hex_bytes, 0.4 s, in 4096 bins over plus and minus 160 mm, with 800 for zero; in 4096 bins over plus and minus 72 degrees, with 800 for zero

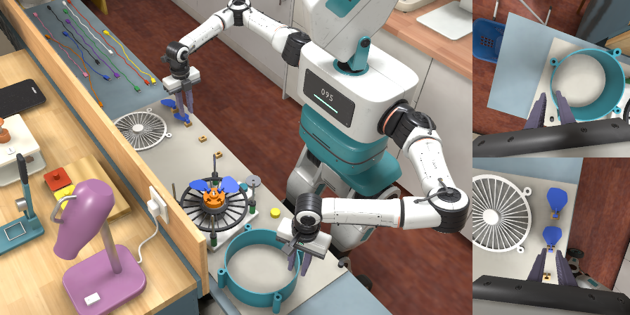R -180 1197 1384, 5 100 -2, 82 -3 57, 24. L 174 1153 691, 0 100 0, -89 0 45, 26. Base. Camera 1272, 0 72 69, 100 -1 0

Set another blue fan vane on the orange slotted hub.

805801842800800800CFA800800800800800800CCA800800800
